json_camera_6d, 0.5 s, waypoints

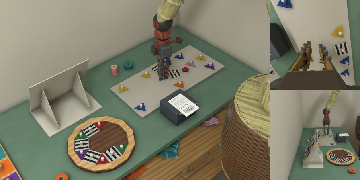R 125 -76 1519, 4 74 67, -38 -61 69, 24. Camera 1066, -5 -73 -68
{"arm": {"position": [0.125, -0.076, 1.519], "rotation": [-0.924, 0.286, -0.255, -0.381, -0.611, 0.694], "gripper": 0.024}}

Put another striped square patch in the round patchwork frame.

{"arm": {"position": [0.189, -0.119, 1.586], "rotation": [-0.929, 0.283, -0.240, -0.368, -0.618, 0.695], "gripper": 0.024}}
